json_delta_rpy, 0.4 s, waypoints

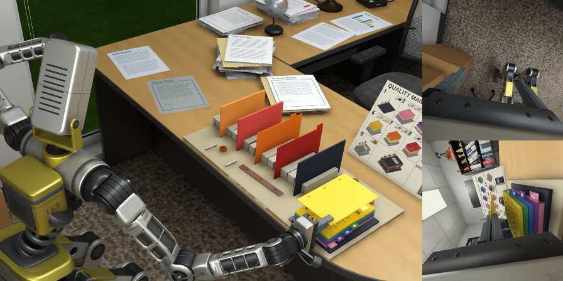R 454 -690 846, 98 -22 0, 0 0 -100, 1. L 309 331 919, 0 0 -100, 0 -100 0, 110. Base. Camera -665 -1153 1972, 62 51 -59, 65 -76 2

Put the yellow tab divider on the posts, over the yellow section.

{"right": {"position": {"x": 0.8, "y": 0.2, "z": -4.5}, "rotation": {"roll": 0.5, "pitch": 0.1, "yaw": -0.1}, "grip": 0.00}, "left": {"position": {"x": 0.1, "y": 0.1, "z": -0.1}}}
